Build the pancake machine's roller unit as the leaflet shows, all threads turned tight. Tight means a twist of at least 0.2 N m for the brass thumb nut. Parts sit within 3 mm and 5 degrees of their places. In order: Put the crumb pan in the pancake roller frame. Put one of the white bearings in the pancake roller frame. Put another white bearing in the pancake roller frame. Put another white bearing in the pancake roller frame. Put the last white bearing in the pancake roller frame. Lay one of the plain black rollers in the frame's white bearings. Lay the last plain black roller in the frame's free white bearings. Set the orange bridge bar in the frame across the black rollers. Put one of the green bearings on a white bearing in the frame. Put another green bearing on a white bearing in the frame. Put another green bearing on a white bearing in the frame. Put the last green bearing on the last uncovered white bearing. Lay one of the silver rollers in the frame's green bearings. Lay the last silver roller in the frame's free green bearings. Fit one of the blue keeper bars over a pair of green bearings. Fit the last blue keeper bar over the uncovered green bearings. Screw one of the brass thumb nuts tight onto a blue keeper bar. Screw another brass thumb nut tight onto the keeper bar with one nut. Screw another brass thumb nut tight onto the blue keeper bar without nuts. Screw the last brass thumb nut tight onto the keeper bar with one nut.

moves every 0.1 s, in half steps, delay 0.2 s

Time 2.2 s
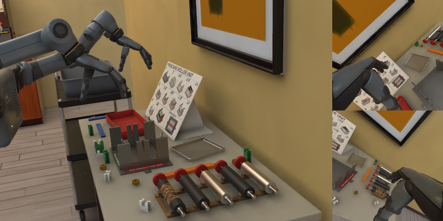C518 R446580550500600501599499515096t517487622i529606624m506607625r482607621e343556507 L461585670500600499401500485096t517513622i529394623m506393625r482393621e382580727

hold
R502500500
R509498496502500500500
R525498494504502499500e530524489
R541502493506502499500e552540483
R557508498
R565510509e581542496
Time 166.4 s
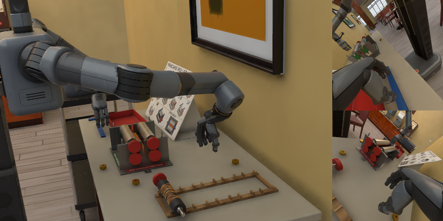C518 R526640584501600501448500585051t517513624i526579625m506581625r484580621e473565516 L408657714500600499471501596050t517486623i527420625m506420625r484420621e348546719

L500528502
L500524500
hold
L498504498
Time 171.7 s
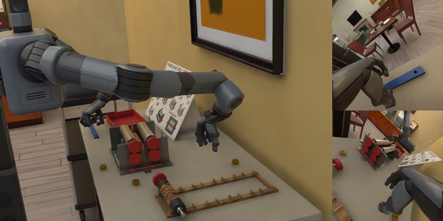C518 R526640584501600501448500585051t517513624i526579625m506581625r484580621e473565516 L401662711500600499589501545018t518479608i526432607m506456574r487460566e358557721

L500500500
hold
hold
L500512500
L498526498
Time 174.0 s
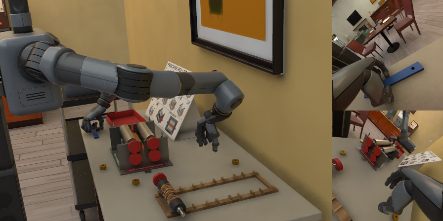C518 R526640584501600501448500585051t517513624i526579625m506581625r484580621e473565516 L400668711500600499589501546009t517473607i525438609m506456575r487460567e360562721

L500482500t501493498i500507497m500500497r500500497
L500468500m500500497r500500497
L500454500m500500497r500500497
L500428500500498500500t501492497i499508497m500500497r500500497
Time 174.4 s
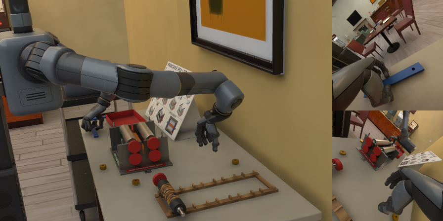C518 R526640584501600501448500585051t517513624i526579625m506581625r484580621e473565516 L401667711500600499589501546007t517471607i525439609m506456571r487460563e359561721

L504402497
L511388484500494500500m500500497r500499498
L522390464500484500500
L541420436498472502500
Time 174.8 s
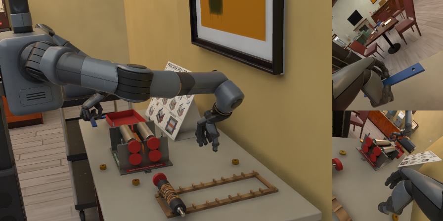C518 R526640584501600501448500585051t517513624i526579625m506581625r484580621e473565516 L401651711500600499589500546007t517471607i525439609m506456567r487460559e355551721

L560454412498462502500m500499498r500499499
L569478398498458500500
L571488394498456500500e546524508
L568492392498456500500
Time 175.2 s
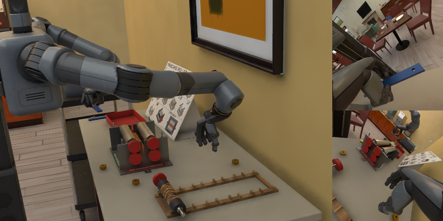C518 R526640584501600501448500585051t517513624i526579625m506581625r484580621e473565516 L409633697500600500578500562007t517471607i525439609m506456565r487458558e355545720

L568492392500456500500
L570492392500454500500
L571492394498454498500
L568492392498456498500e554530497
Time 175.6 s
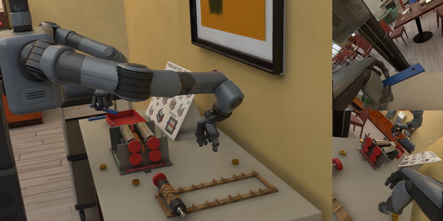C518 R526640584501600501448500585051t517513624i526579625m506581625r484580621e473565517 L424631674499600500554500584008t517471607i525439609m506455564r487458557e365551722

L568490392498456498500e563528491
L570490392500454498500
L570490392500454498500
L568492390498456498500
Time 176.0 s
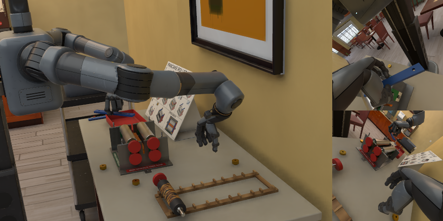C518 R526640584501600501448500585051t517513624i526579625m506581625r484580621e473565516 L439629652499600500523500597008t517471607i525439609m506455564r487458557e377558721

L568492390498456498500
L568492392498456498500
L569494394500456498500
L559506406500462498500e570534449
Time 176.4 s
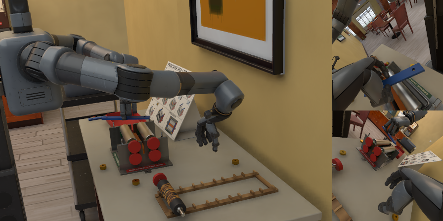C518 R526640584501600501448500585051t517513624i526579625m506581625r484580621e473565516 L454627628499600500490500599008t517471607i525439609m506455564r487458557e393566715

L547520423497468496500e552536452
L527530455497480496500
L509530482
L502520498
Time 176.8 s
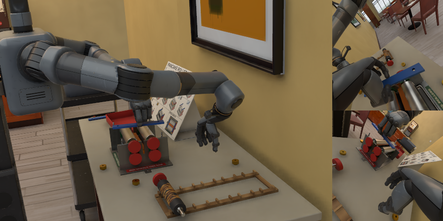C518 R526640584501600501448500585051t517513624i526579625m506581625r484580621e473565516 L467628608499600500462500592008t517471607i525439609m506455564r487458557e408573705

L500508500
hold
hold
L500498498
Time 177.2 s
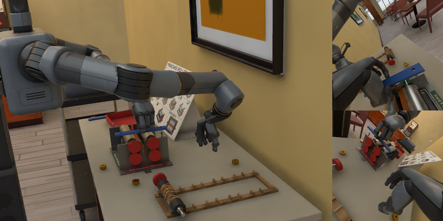C518 R526640584501600501448500585051t517513624i526579625m506581625r484580621e473565516 L468633606500600499459501591008t517471607i525439609m506455564r487458557e409577703

hold
hold
hold
L500506502500496500500
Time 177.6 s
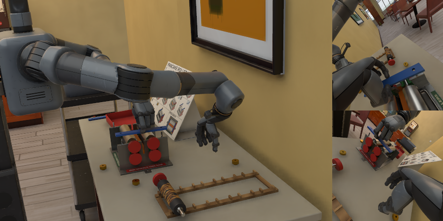C518 R526640584501600501448500585051t517513624i526579625m506581625r484580621e473565516 L468633606500600499459501591008t517471607i525439609m506455564r487458557e409577703

L500514502500492500500
L500516502500492498500
L500516502498494498500
L500514502
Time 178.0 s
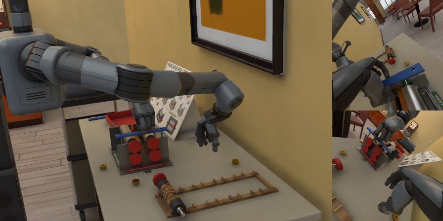C518 R526640584501600501448500585051t517513624i526579625m506581625r484580621e473565516 L468635606500600499455501589008t517471607i525439609m506455564r487458557e408578703

L500514502
L500516500
L500518500
L500516500
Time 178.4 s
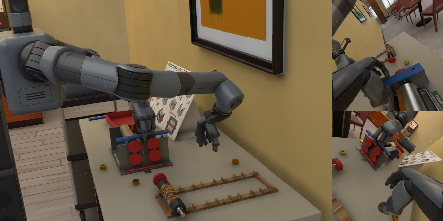C518 R526640584501600501448500585051t517513624i526579625m506581625r484580621e473565516 L468638607501600498454502589008t517471607i525439609m506455564r487458557e407580702

L498514500
L498508500
hold
L500502500
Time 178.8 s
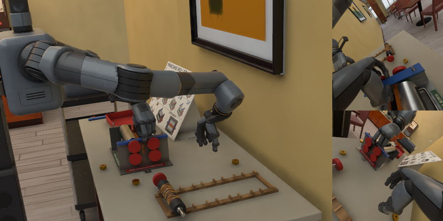C518 R526640584501600501448500585051t517513624i526579625m506581625r484580621e473565516 L468641607501600498454502589008t517471607i525439609m506455564r487458557e406582702

hold
R500500498 Lt502494498i500506497
R496496491500502500500 Lt501498499i500502499
R492490477500504500500 L500500500t500501500i500499500
R484482456500508500500 L500498500t500502500
R476476433500512500500 L500496500t500503500i500498500
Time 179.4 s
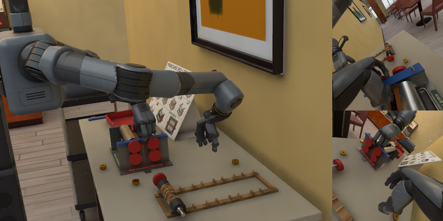C518 R525640583501600501449500586051t517513624i526579625m506581625r484580621e473565515 L469641607501600498454502589008t517471607i525438609m506455564r487458557e406582702

R471468414500514500500e454452425 L498486498t500503500i500498500
R464462401500516500500e446442426 L498472498t500505500i501493500m500500502r500501501
R463460397500518500500e435436430 L500454500t500505500i501492499m500501506r500501505
R463460395500520502500 L500440502m500502507r500502506
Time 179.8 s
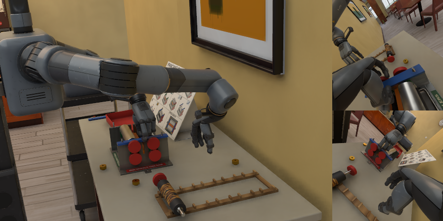C518 R520634567502600500457500590051t517513624i526579625m506581625r484580621e465557502 L468639607501600498454502589013t517474607i526436610m506455564r487458557e406582702

R461462395498520502500 L498450500m500501507r500501506
R464462399498518502500 L500466500m500500505r500500505
R468466410500514502500 L500484500
R475472427500512500500 Lm500499502r500500502
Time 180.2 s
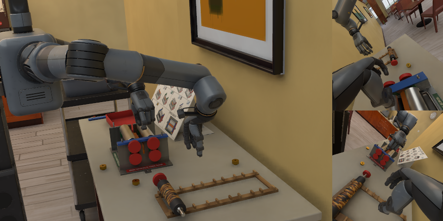C518 R511625543502600500471501596051t517513624i526579625m506581625r484580621e450543488 L468628607501600498454502589020t517479607i526428609m506457572r487460564e408577704

R483482450498510500500
R490490469498506502500
R496496487500502502500
hold
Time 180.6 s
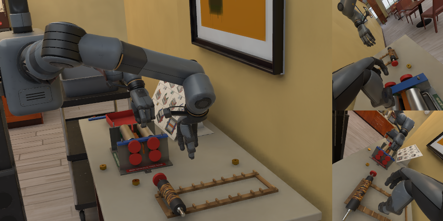C518 R506620529502600499480501598051t517513624i526579625m506581625r484580621e439533484 L468627607501600498454502589020t517479607i526428609m506456574r487460566e408576704

hold
R500500500
B500500501
B500500508
B500500521
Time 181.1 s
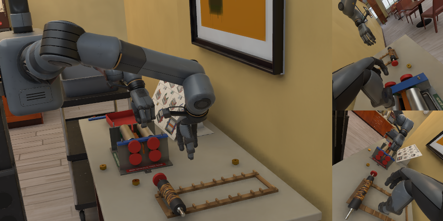C518 R506620528501600500480500598051t517513624i526579625m506581625r484580621e439532484 L468627607501600498454502589020t517479607i526428609m506456574r487460567e408576704

L500500502 B500500538
R501498506 B500500552
L499500506 B500500562
B500500567
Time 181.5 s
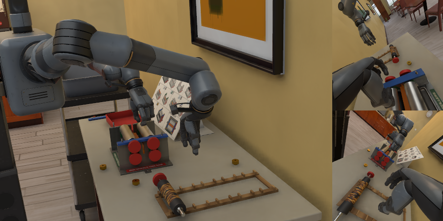C518 R510620539501600500472500596051t517513624i526579625m506581625r484580621e445532488 L467627614501600498447502585020t517479607i526428609m506456574r487460567e401576706

R498500502 B500500571
B500500571
B500500567
B500500560
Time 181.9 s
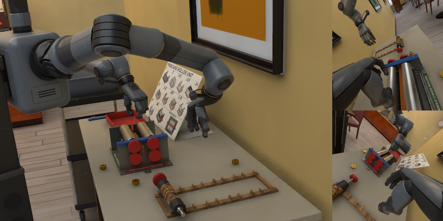C518 R518620570501600500453500588051t517513624i526579625m506581625r484580621e463532506 L459627635501600498431502572020t517479607i526428609m506456574r487460567e377576711

B500500550
B500500537
R501500496 B500500523
R501500494
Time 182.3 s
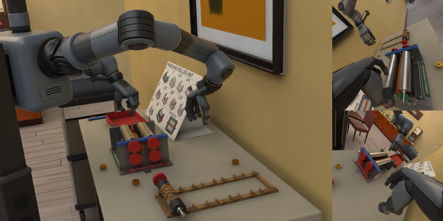C518 R519620597501600500438501579051t517513624i526579625m506581625r484580621e477532525 L450627650502600498419502559020t517479607i526428609m506456574r487460567e354576710

R501500494
L502500498
hold
hold
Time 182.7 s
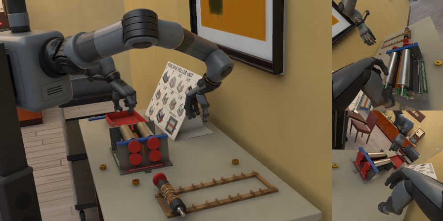C518 R519620600501600500436501577051t517513624i527579625m506581625r484580621e480532530 L449627652502600499418502557020t517479607i526428609m506456574r487460567e349576710

hold
hold
hold
hold
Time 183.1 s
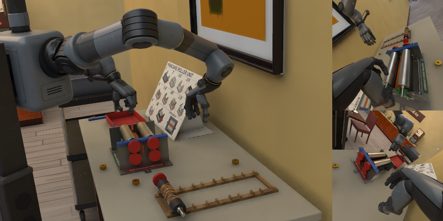C518 R519620600501600500437501577051t517513624i526579625m506581625r484580621e480532530 L449627652502600499418502557020t517479607i526428609m506456574r487460567e350576710

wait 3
Rt500498500i500504500m500501500r500499499
Rt500490501i501513501m500508501r501486495
Rt500481500i502520500m500517501r503467477
Rt500478498i502518499m500522500r502464459
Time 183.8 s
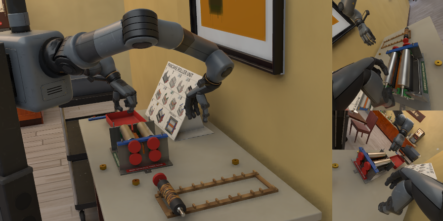C518 R519620600501600500436501577052t517513624i527580625m506581625r484580621e480532530 L449627652502600499418502557020t517479607i526428609m506456574r487460567e350576710

Rt500485497i501513497m500518498r501477457
hold
Rt500497499m500504499
Rr500500495
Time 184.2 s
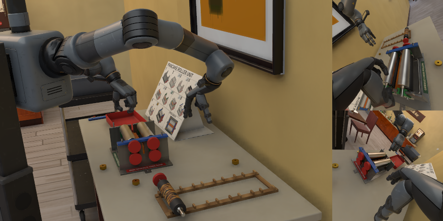C518 R519620600501600500436500577096t517490623i529603625m506603625r487540581e480532530 L449627652502600499418502557020t517479607i526428609m506456574r487460567e350576710

Rr500501496
hold
R500496500t500510502i500498500m500495500 L498500502500498500500t501500500
R500484500t500511502i499492500m500490500 L494502513500492500500t501497500i500503500m500500499r500500499
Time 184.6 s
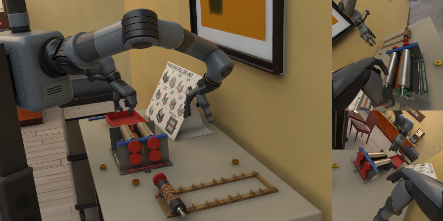C518 R519620600501600500436500577096t517487622i529603625m506607624r487540568e480532530 L449627652502600499418502557020t517479607i526428609m506456574r487460567e350576710

R502472502494506499500t500511501i499490500m500487500 L489506528500480500500t501500500i500500501m500500501r500500501
R511464502481518497500t500511500m500487500 L480512550500464500500t500497500i500503500m500500499r500500499
R519468503469532497500t500510500i499492499m500488500 L472518572500452500500t500501500i500499500m500500501r500500501
R527482505463544496500t500511499i499490499m500488500 L465522589500440500500
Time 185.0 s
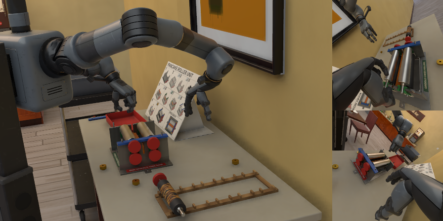C518 R519616600501600498438502578081t517498624i528594626m506597624r487540567e479531529 L448628655502600499414502550018t518478607i526430609m506456574r487460566e347577710

R534496506462554492500t500513500i499490500m500488500 L462522598500432500500t500501500i500499500
R538500508470560489500t500512500i499488500m500488500 L463524600500430502500
R538502508478562488500t500505500i500497500m500498500r500500499 L463524602500430502500
R536502506485564484500t500497500i500499500m500499500r500500499 L461524602500430502500
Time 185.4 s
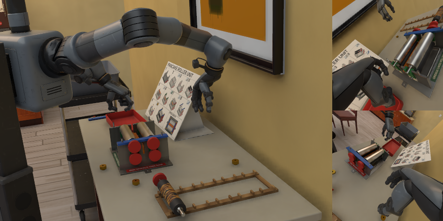C518 R525612600499596472465526590054t517512623i527582625m506582624r487540567e480532530 L441632674502600499400502509019t517478607i526429609m506456575r487460567e331581708

R536502506493564483500t500501500i500497500m500498500r500500501 L461524602500430502500e465514484
R537500504501566482500t500508499i500494499m500495499r500500499 L461524602500430500500e475514486
R537500502507566483500t500501500i500499500m500499500r500500501 L463526602500430502500e486516488
R536500500513564481500t500501500i500499500m500499500 L464526604500428502500e496518489
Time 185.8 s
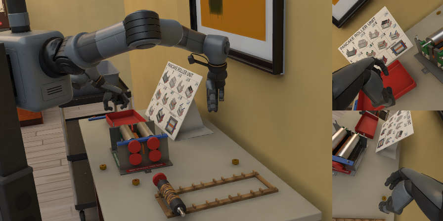C518 R533612601493592463514538591045t517515624i526577625m506577624r487540566e481533531 L432637697501600499410501456019t517478607i526429609m506456575r487460567e320585704

R536500498517564481500t501511498i500494499m500494499r500500499 L466524604502430502500e505518491
R535500494521564480500t500501500i500499500m500500501r500500499 L464524604500430502500
R537504491523562480500m500501501r500501500 L461524602500428502500
R537520489525560479500r500500501 L463524602500428502500
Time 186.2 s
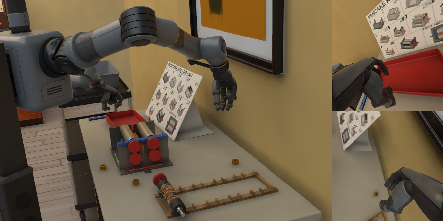C518 R541612601489596475561526575035t517522623i526572624m506573624r487540567e478530529 L424643719501600500445500417019t517478607i526429609m506456575r487460567e318588702

R531546490525554479500m500501500 L464524604500430502500
R519584495518534487500i500501500 L466524604500430502500e545512502
R510616498509516494500t500499500 L467524599500432502500e554508505
R504630499504506497500 L471522590500438500500e555506502
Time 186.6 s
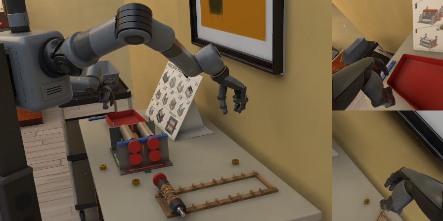C518 R549617600498600496590504543037t517520623i526573625m506574625r487540567e477529527 L415648742501600499496499400019t517478607i526429609m506456575r487460567e324593700

R500626498 L478524569500452500500e551504501
R498610498 L487526539500472502500
R498588498 L495524515502488500500
R498560498
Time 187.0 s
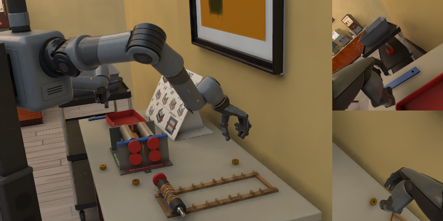C518 R551643600500600500593500537038t517520623i526574625m506574625r487540567e483544530 L408654761501600499540499409019t517478607i526429609m506456575r487460567e335594701

R500534498 L500502500
L500500500
R500502500
hold
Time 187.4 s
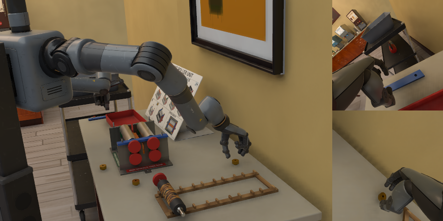C518 R550658600500600500593500537038t517520623i526574625m506574625r487540567e485555532 L407657763501600500545499411019t517478607i526429609m506456575r487460567e338595700

hold
hold
L496504501
L492508501
L494516501
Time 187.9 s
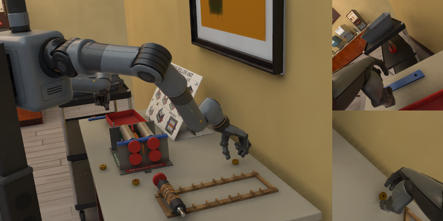C518 R550658600501600500593499537038t517520623i526574625m506574625r487540567e485556532 L407657763501600500545499411019t517478607i526429609m506456575r487460567e338595700

L498524500
L500536498
L500544498
L500538500
